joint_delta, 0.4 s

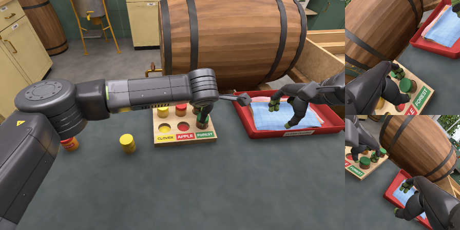R joints 89 83 -74 124 -107 69 -142, 435 -341 152, -1 0 -100, 100 9 -1, 52, tips 14 13 124, 24 79 125, 7 80 125, -10 41 66, -22 40 59. L joints 91 1 -90 83 52 -74 68, 516 -139 78, 0 0 -100, -94 34 0, 52, tips 14 -13 124, 24 -80 126, 6 -82 126, -10 -40 66, -21 -39 60. Torso joints 244. Base. Head -3 42. Camera 118 -7 513, 68 -4 -73, -5 -100 0

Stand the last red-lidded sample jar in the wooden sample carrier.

R502500501501501502500501t500499500i500500500m500500500r500500500l500500499 L536553520562537474493499t500500500i500500500m500502500r500500499l500500500 T499 B500500500
